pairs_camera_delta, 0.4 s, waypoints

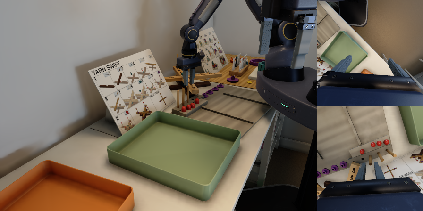R 141 -111 1176, 4 91 42, -83 26 -49, 24. L 254 -107 529, 3 90 42, 16 41 -90, 110. Base. Camera 540, -3 -91 -42

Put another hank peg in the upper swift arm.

R: position x=+2 y=+73 z=+34 rotation rx=-0.4 ry=-0.1 rz=+0.0 | L: position x=+0 y=+0 z=+0 rotation rx=-0.1 ry=+0.0 rz=+0.0 | base forward=+0 left=+0 turn_left=+0.0
